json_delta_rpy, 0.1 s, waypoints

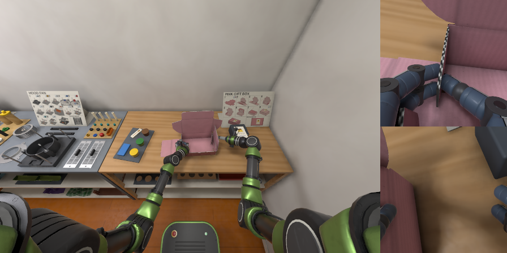R 660 -259 91, 64 11 -76, -9 -97 -22, 108, tips 0 -63 146, 12 63 147, -12 62 147. L 661 62 43, 88 10 -47, 11 -99 -1, 0, tips 0 3 143, 12 -10 146, -12 -10 146. Base. Head 0 48. Camera 109 -1 838, 67 0 -74, 0 -100 0

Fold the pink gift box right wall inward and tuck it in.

{"right": {"position": {"x": 23.6, "y": 39.8, "z": 14.7}, "rotation": {"roll": -8.4, "pitch": -7.1, "yaw": 5.8}, "grip": 0.77, "thumb": {"thumb_x": 0.0, "thumb_y": 5.4, "thumb_z": -0.5}, "index": {"index_x": 0.0, "index_y": -5.3, "index_z": 0.0}, "middle": {"middle_x": 0.0, "middle_y": -6.5, "middle_z": 0.0}}, "left": {"position": {"x": 0.5, "y": -0.9, "z": -8.7}, "rotation": {"roll": -0.1, "pitch": -0.4, "yaw": -0.7}, "thumb": {"thumb_x": 0.0, "thumb_y": -25.4, "thumb_z": -16.7}, "index": {"index_x": 0.0, "index_y": 22.1, "index_z": -11.2}, "middle": {"middle_x": 0.0, "middle_y": 23.2, "middle_z": -11.4}}, "base": {"forward": -0.1, "left": -0.1, "turn_left": 0.0}, "head": {"pan": 0.1, "tilt": 0.0}}
